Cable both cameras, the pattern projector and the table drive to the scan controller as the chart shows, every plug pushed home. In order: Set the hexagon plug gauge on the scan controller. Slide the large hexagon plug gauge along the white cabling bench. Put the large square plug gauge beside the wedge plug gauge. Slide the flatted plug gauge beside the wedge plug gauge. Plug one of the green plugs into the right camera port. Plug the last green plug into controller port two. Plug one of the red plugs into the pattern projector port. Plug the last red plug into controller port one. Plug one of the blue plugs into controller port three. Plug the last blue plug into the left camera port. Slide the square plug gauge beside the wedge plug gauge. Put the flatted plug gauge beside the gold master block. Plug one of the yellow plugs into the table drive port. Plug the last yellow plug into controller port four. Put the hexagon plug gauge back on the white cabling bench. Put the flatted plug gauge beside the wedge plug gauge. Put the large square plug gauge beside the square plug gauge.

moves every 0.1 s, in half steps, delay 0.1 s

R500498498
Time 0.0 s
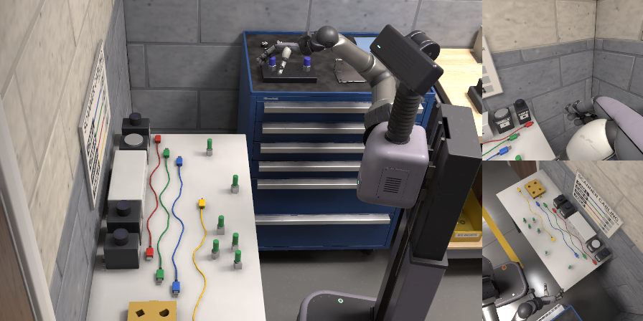C540 R530745665441562449436501576081t513490603i518589604m503590605r489590602e628766685

hold
Ri501500500r500491501
Rm501500500r500464495
Ri502500500m502500500r502446473
Rr502455456
Rr502478459
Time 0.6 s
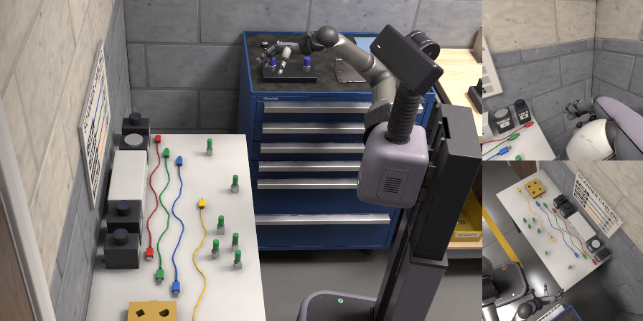C540 R530745665441562449436501577081t513490603i519589604m504590605r489556597e628766685

Rr501496477
hold
Rr500500497
R499500496
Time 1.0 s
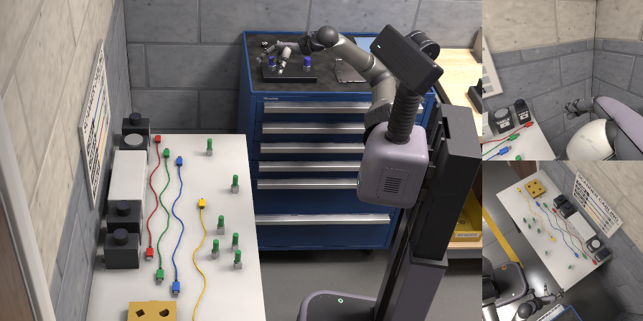C540 R530745665441562449436501577081t513489603i520589604m505590605r491534557e628766685

R496498488498494502500
R494496475497488505500
R490492459495478507500
R489486441492470511500
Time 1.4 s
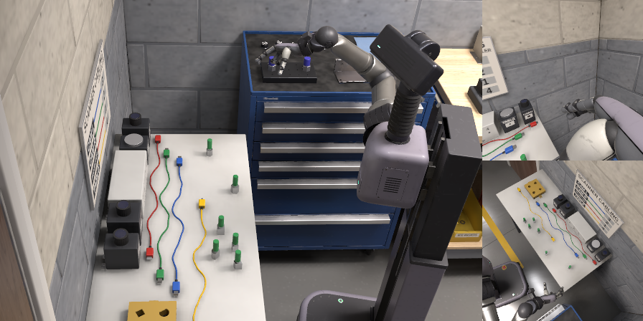C540 R529745664441561446433501574081t513489603i520589604m505590605r491534555e628766685

R488480425486462516500
R490472412481458521500
R491462406476454526500
R497450403470452531500
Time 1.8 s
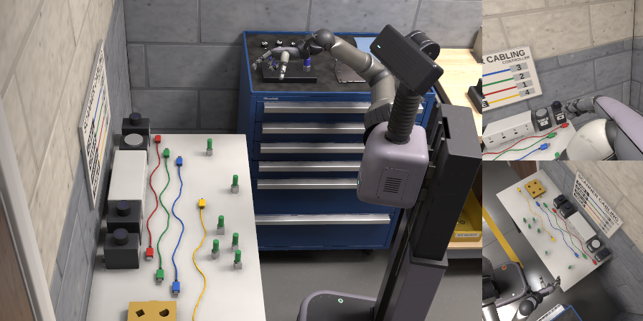C540 R528742651450551430419500558081t513489603i520589604m505590605r491534555e627765685

R500438407463454534500
R503424415454460540500
R504414433446468541500
R499408456440478542500
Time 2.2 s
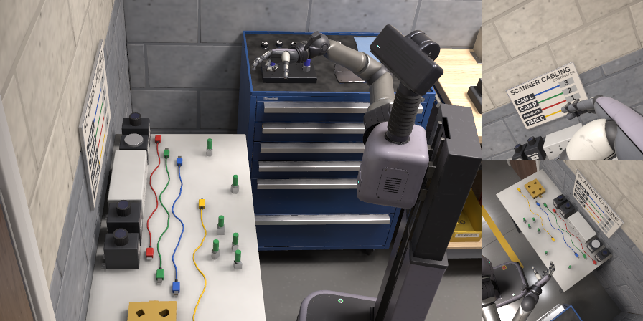C540 R528728632466520408406490532081t513489603i520589604m505590605r491534555e625763685

R489408483435492537500
R476416514430508529500
R460436545428524519500
R446464571428540505500
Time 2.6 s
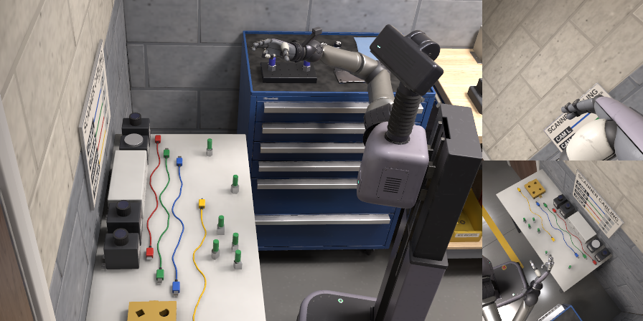C540 R526711630470475408408482535081t513489603i520589604m505590605r491534555e622761686

R437496587434554492500
R431524590450564479500
R438540581475572470500
R449550565500576460500
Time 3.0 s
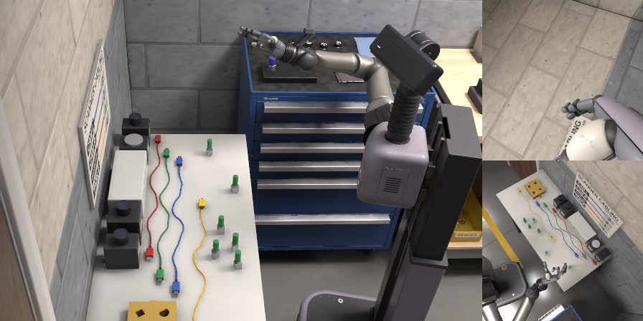C540 R514709646442448437425504566081t513489603i520589604m505590605r491534555e620758686

R464564554516576447500e479460497
R481578546528570433500e479454493
R496592541532562422500e483454493
R514604538533552414500e489456492
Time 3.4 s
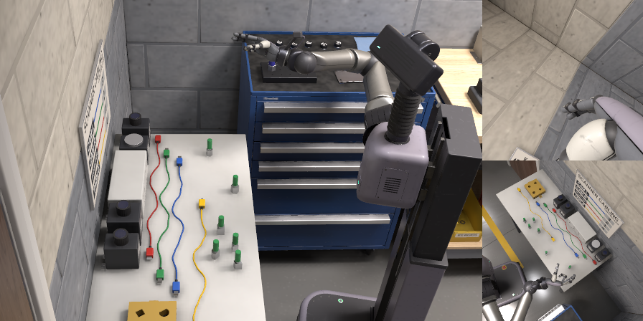C540 R507722658407479469465515593081t513489603i520589604m505590605r491534555e616752685

R531618540528544407500e493464493
R549628541521538400500
R563630539512532399500
R576622533507526402500
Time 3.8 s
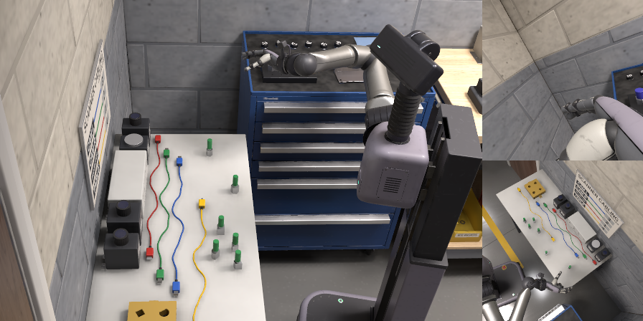C540 R513746667407538496499509600081t513489603i520589604m505590605r491534555e614746684

R581604524502518409500
R581584514501512417500
R574566507499508429500
R563548502499506441500
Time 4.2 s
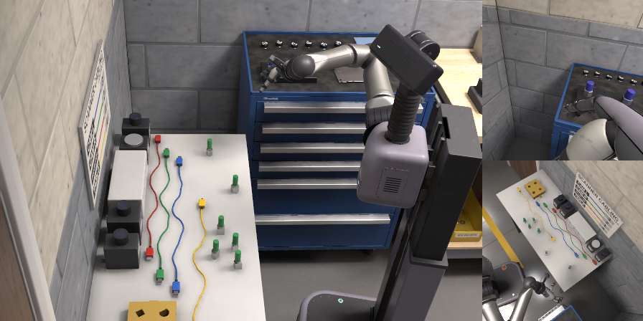C540 R528766671441580506514503599081t513489603i520589604m505590605r491534555e614744684

R551532500497504456500
R534518499497502470500
R518508497499500484500
R508502497
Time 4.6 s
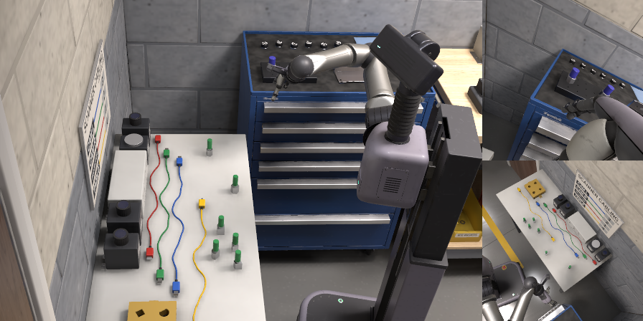C540 R538773672464593505516501599081t513489603i520589604m505590605r491534555e614743684

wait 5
R499498496
hold
hold
hold
R500498498 B501500501
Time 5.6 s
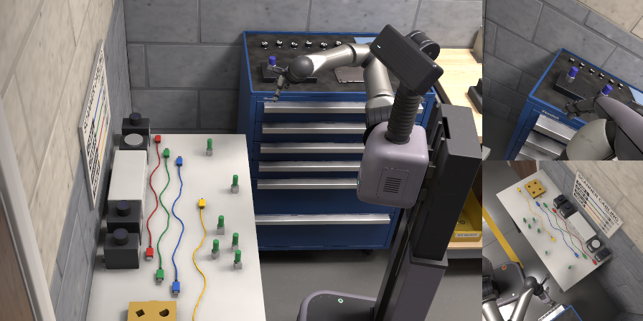C540 R538773671465593506516500599081t513489603i520589604m505590605r491534555e614743683

B509501510
B524504525
B539507540
R483504497 B548509550
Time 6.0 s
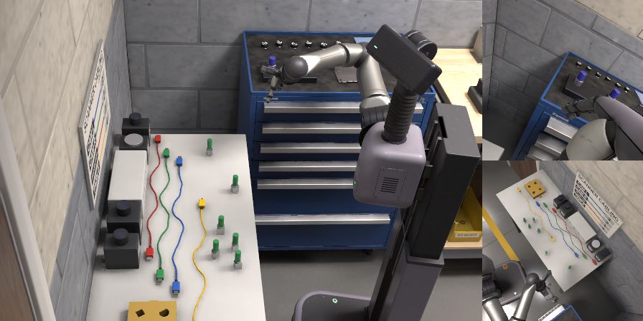C540 R528772667464593504511500599081t513489603i520589604m505590605r491534555e605743683

B551510553
B547509549
B536506538
B520503522
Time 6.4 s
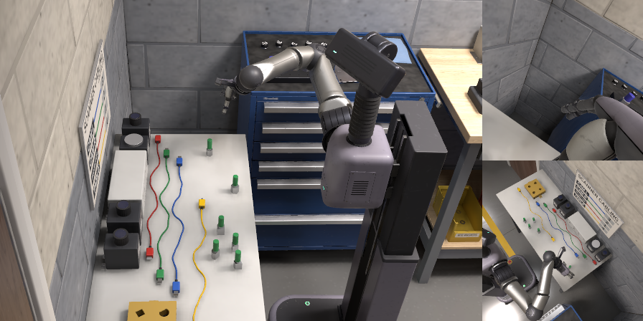C540 R492773650465594499496500600081t513489603i520589604m505590605r491534555e568743677

hold
hold
hold
hold
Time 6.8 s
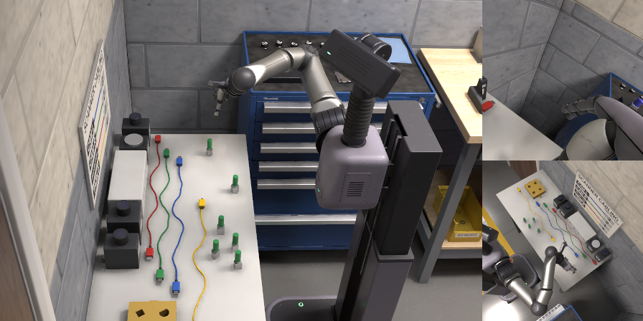C540 R489772647464593498494500600081t513489603i520589604m505590605r491534555e559743675

hold
hold
hold
hold
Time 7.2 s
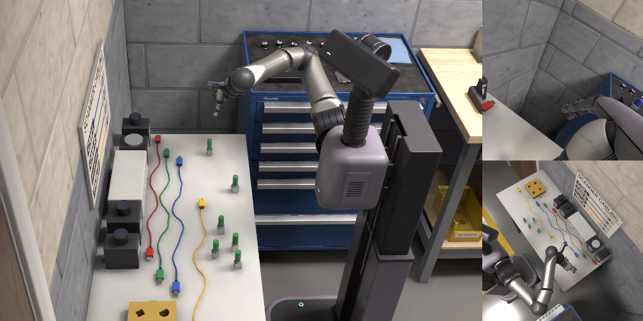C540 R488773647465594498494500600081t513489603i520589604m505590605r491534555e559743675

hold
hold
R500518498t500508501i500489501m500492500
R502540498t500512501i500485501m500488500
R502564498t500512501m500488500
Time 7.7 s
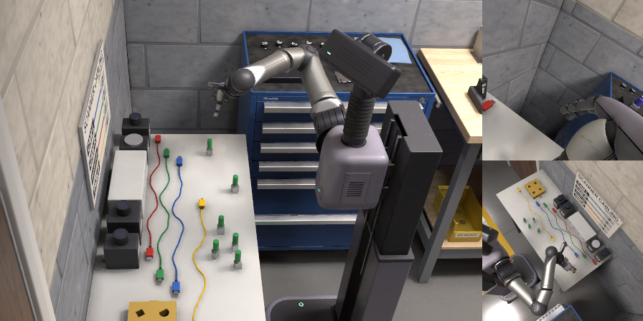C540 R488774647465593498494500600079t513493604i520583605m505586605r491534555e559743675

R502580498t500512500i500489500m500488500
R502588498t500512500i500488500m500488500
R501586496t500512500i500488500m500488500
R502572498t500512500i500493500m500488500
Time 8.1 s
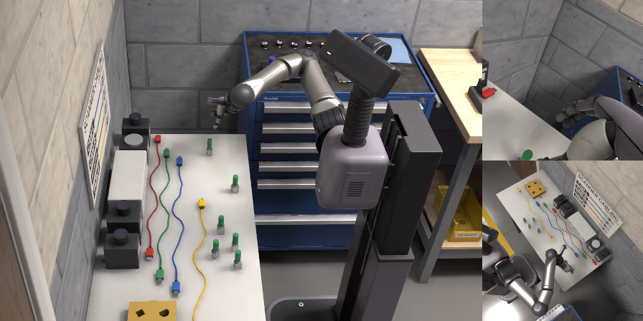C540 R488789647465594498494500600048t513508605i520567606m505570605r491534555e559748676

R502554498t500504500i500495500m500495500
R502532498t500503500m500495500
Rt500503500
R500502498t500508499i500496499m500495499r500500499
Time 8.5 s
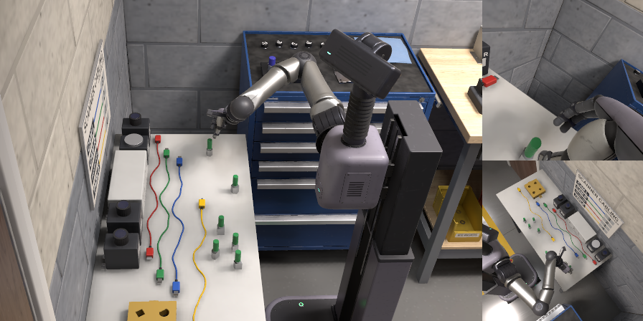C540 R488798647465593498494500600034t513515605i520561605m505562605r491534555e558751677

Rt500502500i500499500m500499500r501500500
Rt500501500r500500501
Rr500500501
Rt500499500i500501500
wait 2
R488524498
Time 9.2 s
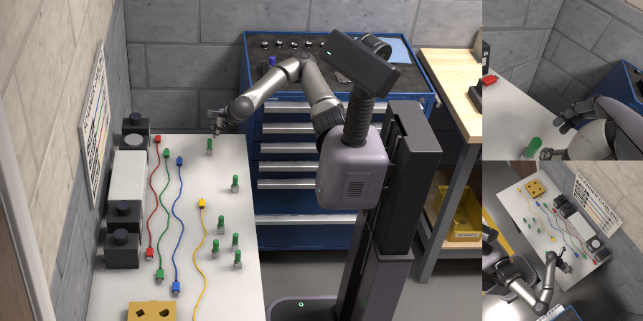C540 R488798647465593498494500600029t513519604i520560605m505560605r492534556e558751677

R477548496
R477562496
R485556496
R493536497
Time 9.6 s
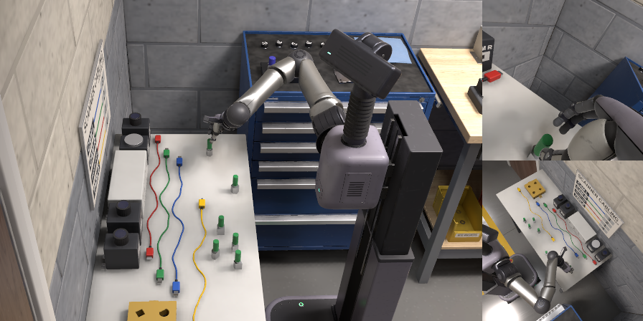C540 R485805646465594498494500600029t513518604i520560605m505560605r492534556e554748675

hold
R500502498
Rt500504500i500496500m500496500
Rt500505500i500495500m500495500
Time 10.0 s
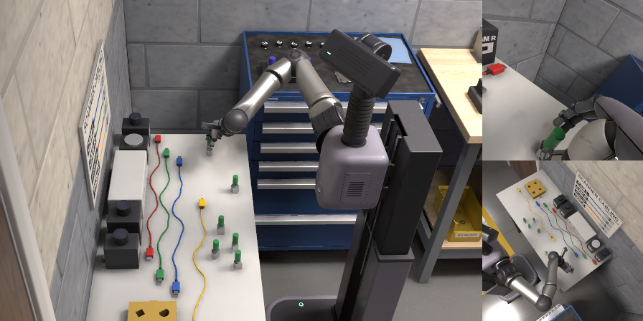C540 R484810646465593498494500600029t513518604i520560605m505560605r492534556e552747674

Rt500505500i500495500m500495500
Rt500504500i500495500m500495500
Rt500504500i500495500m500495500
Rt500504500i500495500m500495500
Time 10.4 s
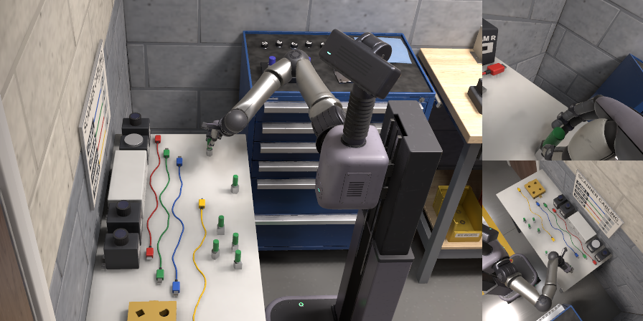C540 R484810646465593498494500600019t513523604i520555605m505555605r492534556e552747674

Rt500504500i500495500m500495500
Rt500504500i500495500m500496500
Rt500504499i500498499m500498499r500500499
Rt501510497i499497498m500496497r500500498
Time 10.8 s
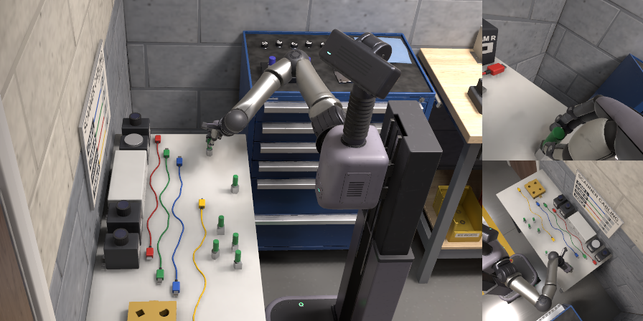C540 R484810646465593498494500600011t513526605i520550606m505550606r492534556e552747674

R497498496t501515494i499495497m500494496r500500497
R484484488t501514495
R468468477t501511496r500500498
R443454462t500508498i499495499m499494498r500500498
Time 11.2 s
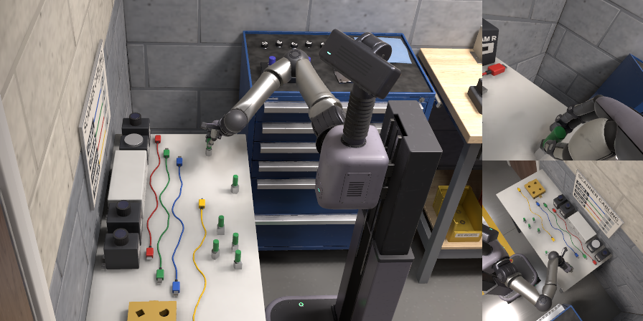C540 R483809646465594498494500600009t513528604i520549605m506550605r492534553e551746674

R423446449t500509498r500500498
R410444441t501511497i499494499m499493498r500500498
R405444436t501513496i499494498m500493497r500500498
R403444434r500500498
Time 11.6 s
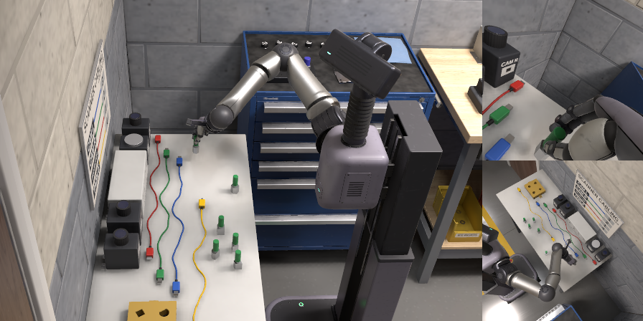C540 R471801638465594498494500600009t513528604i520549605m505550605r492534551e539736664

R403446434m500493497r500501498
R403448434r500501498
R403450434t502514495
R400452433
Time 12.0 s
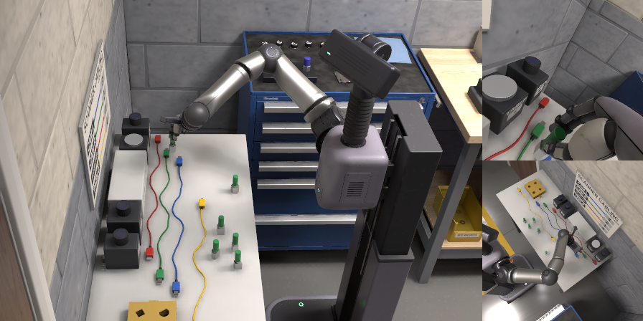C540 R453791627465594498494500600009t513528604i520548605m505550605r492535549e527730649

R400454433i498494498r500501499
R405462436
R412472441
R428492453
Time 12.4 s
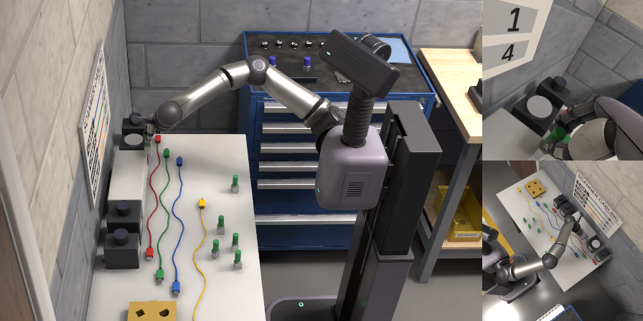C540 R437784616465594498494500600009t513528604i520549605m505550605r492535548e516731631

R448512466
R471530480
R489536492
R498526498t501512496
